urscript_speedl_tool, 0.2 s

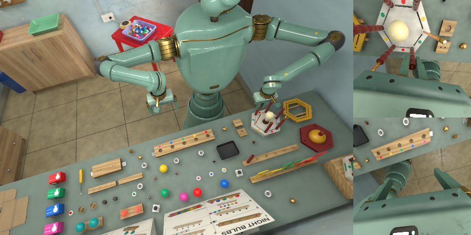R -145 733 479, 0 100 1, -98 0 -20, 110. L 377 918 579, 0 100 0, -99 0 -13, 15. Base. Camera 1042, -10 86 50, 99 11 0

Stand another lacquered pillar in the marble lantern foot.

speedl(in_tool([0.000, 0.000, 0.000, 0.00, 0.00, 0.00]), a=5) # right
rq_move(0) # right
speedl(in_tool([0.002, -0.005, 0.048, 0.00, 0.00, 0.00]), a=5) # left
rq_move(255) # left
set_base([0.000, 0.000, 0.00])
